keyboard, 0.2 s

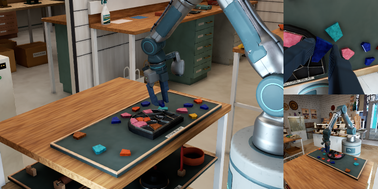R 90 560 1414, 19 98 10, 85 -21 48, 33. Base. Camera 1516, 0 35 93, 100 1 0

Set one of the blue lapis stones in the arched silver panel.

> a16 s47 q6 x11
